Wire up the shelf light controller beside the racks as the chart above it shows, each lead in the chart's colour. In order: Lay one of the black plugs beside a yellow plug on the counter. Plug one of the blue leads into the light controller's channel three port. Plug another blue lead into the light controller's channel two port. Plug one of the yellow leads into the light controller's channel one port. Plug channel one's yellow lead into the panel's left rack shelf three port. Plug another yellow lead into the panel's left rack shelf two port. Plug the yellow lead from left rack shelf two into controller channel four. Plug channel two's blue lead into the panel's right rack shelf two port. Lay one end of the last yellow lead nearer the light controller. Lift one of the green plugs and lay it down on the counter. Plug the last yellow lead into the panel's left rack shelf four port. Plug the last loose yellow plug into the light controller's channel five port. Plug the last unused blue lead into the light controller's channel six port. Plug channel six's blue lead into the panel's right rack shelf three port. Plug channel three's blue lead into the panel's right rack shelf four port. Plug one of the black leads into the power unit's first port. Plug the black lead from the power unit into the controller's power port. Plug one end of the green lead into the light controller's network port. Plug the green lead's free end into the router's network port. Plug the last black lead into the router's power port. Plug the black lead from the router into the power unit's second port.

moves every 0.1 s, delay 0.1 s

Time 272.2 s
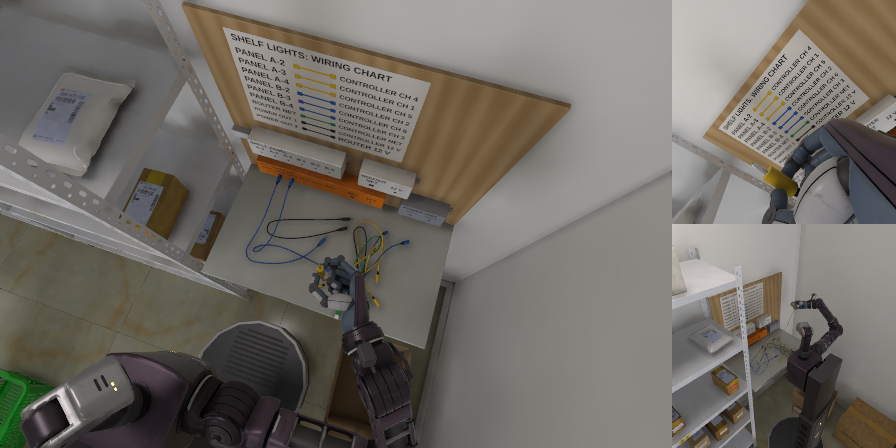C570 R490641282415503552551521583002t515529591i516548591m505538554r491536548l482535544e518688197

R521546495500493499500
R518550493500493499500e490524480
R513551490500493500500
R508551486500493500500
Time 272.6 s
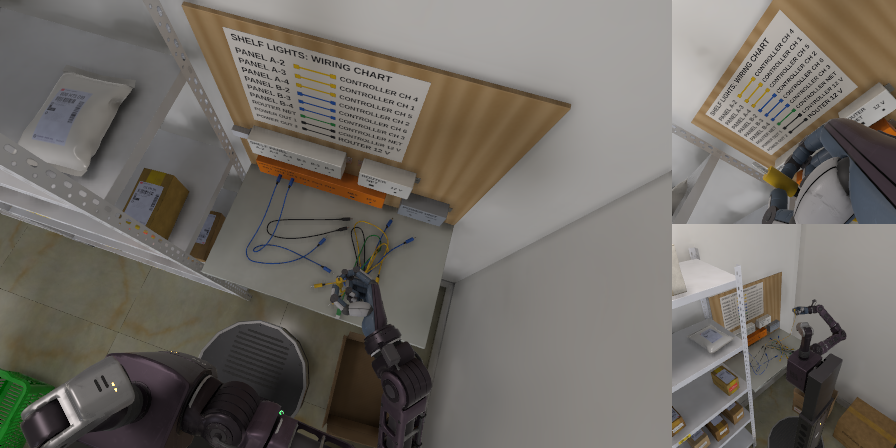C570 R498659279410503544544521587002t515529591i516548591m505538554r491536548l482535544e515697189

R504552483499493499500
R500551481499493499500
R499549482500493499500e484522483
R498542484500494500500e486520488
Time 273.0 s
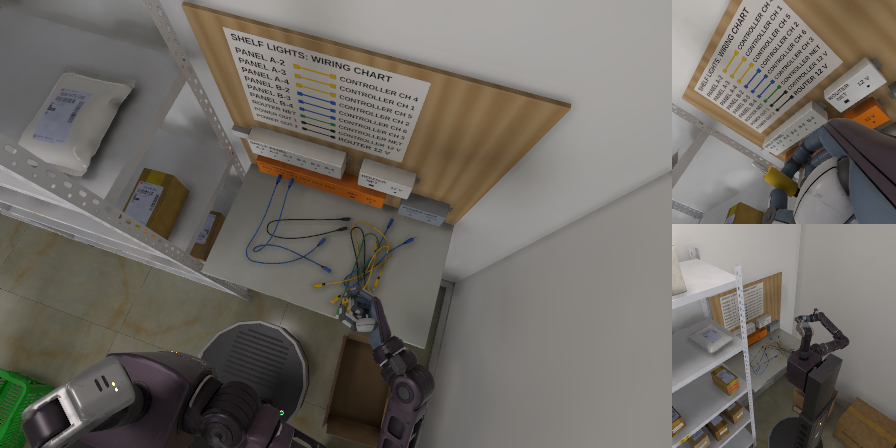C570 R500679272407503536536521591002t515529591i516548591m505538554r491536548l482535544e508706181

R499533488499495500500
R499519493499497499500
R499508498
hold
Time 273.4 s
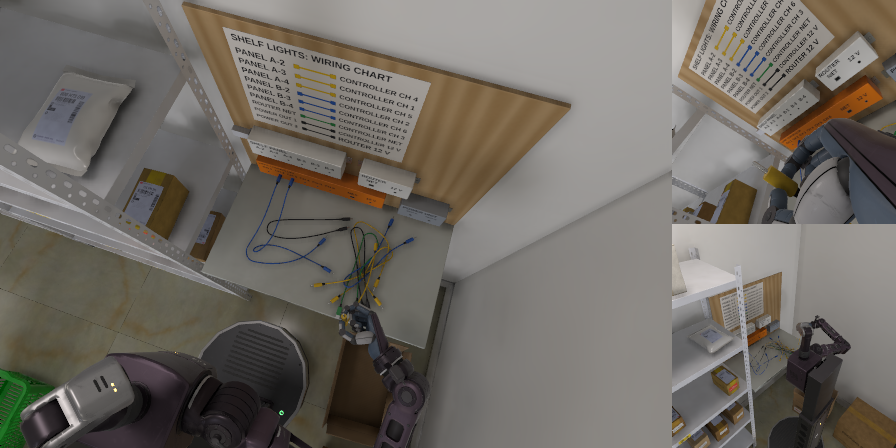C570 R499693267404503529529521593002t515529591i516548591m505538554r491536548l482535544e504712177

hold
hold
hold
hold
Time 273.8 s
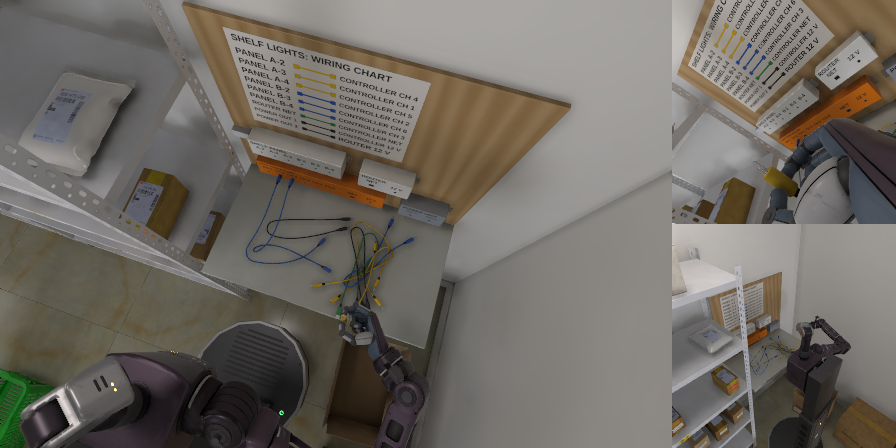C570 R499693267404503529529521593002t515529591i516548591m505538554r491536548l482535544e504712177

hold
R503495508500501500500
R507489516500503500500
R512482525500505500500
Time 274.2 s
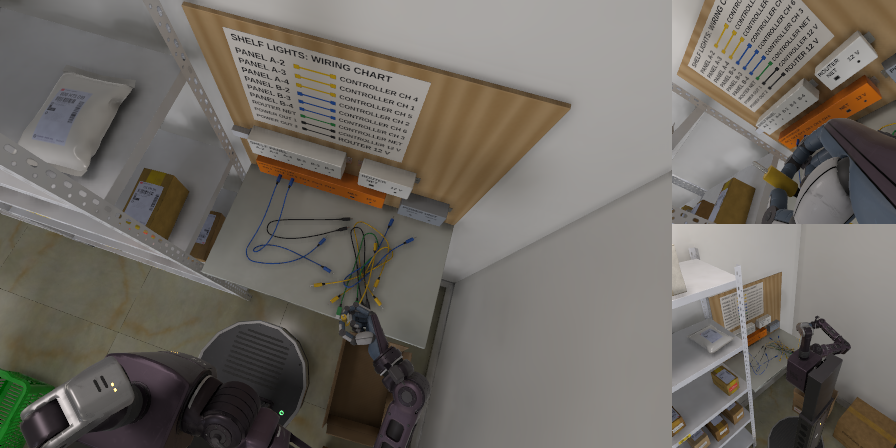C570 R500693267405503530530521593002t515529591i516548591m505538554r491536548l482535544e504711177

R516477532500507500500
R518475535500508500500
R518475536500508500500
R518475535500508500500
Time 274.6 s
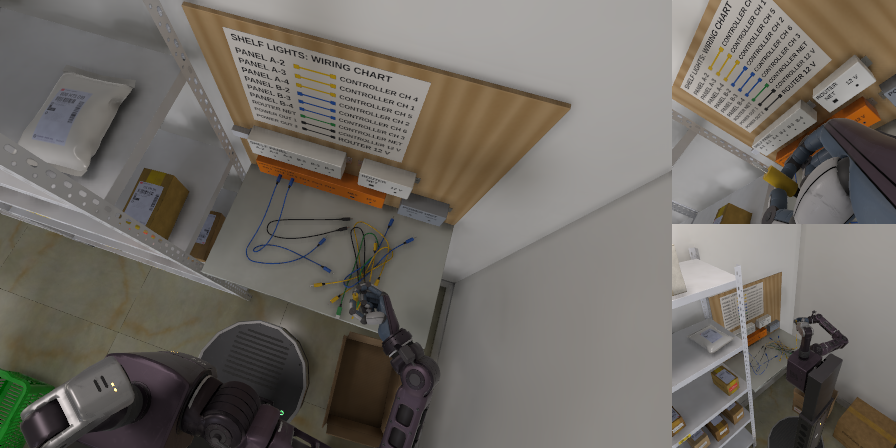C570 R506685279407503537537521591002t515529591i516548591m505538554r491536548l482535544e511704185

R518474536500508500500
R518474536500509500500
R518475537500509500500t500504498
R518475537500509500500
